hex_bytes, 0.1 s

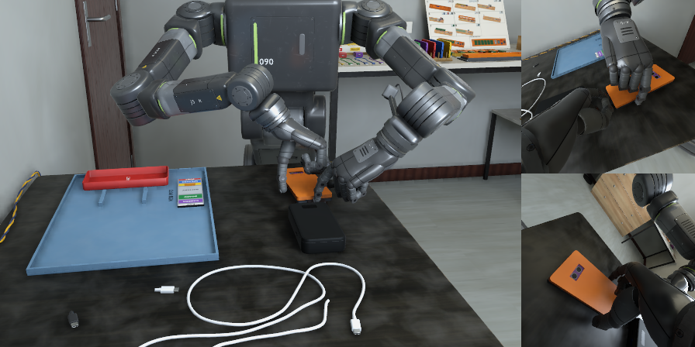R 85 394 997, 4 98 -21, 98 0 19, 53, tips 15 1 125, 15 93 125, 6 44 74, -10 40 65, -21 39 59. L 160 397 934, -1 94 35, 99 -5 16, 0, tips 33 -78 94, 27 -104 123, 6 -41 64, -10 -37 59, -22 -37 55. Base. Camera 1161, 0 35 94, 100 1 0

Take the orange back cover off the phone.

84C7FB7F67F789F7FD72A8008008008008008008008008008008008008008008008098027ED800800800FFF800800800800800800800800800800800800800800800800800800
